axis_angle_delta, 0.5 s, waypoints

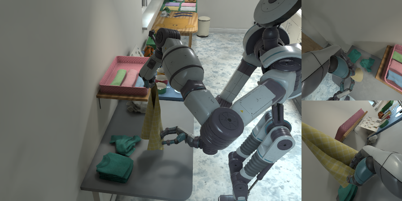R 557 235 934, 91 38 -15, 39 -92 2, 32, tips 22 32 153, 29 84 154, 5 85 154. L 628 208 1275, -2 -50 -86, -58 -70 42, 0, tips 21 -51 154, 30 -63 155, 5 -62 154. Base. Camera 456 1285 1892, 13 -82 -56, -99 -15 -1

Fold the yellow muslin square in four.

right position: 0.1 -0.4 -0.1; rotation: 0.34 -0.66 -0.67 0.2; gripper: 3.3; thumb: 0.0 0.0 0.0
left position: 0.0 0.0 0.0; thumb: 0.1 -1.3 -0.4; index: -0.1 1.0 -0.3; middle: 0.0 0.2 -0.1
base: 0.0 0.0 0.0
